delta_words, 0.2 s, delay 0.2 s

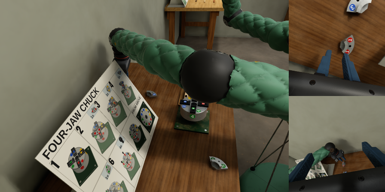R 175 108 996, -94 29 -15, -3 37 93, 110. L -128 526 805, 0 100 0, -9 0 -100, 26. Camera 1416, -5 61 79, 100 8 0

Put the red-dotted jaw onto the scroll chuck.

R away 1 L right 9 down 6 near 22 ccw 4
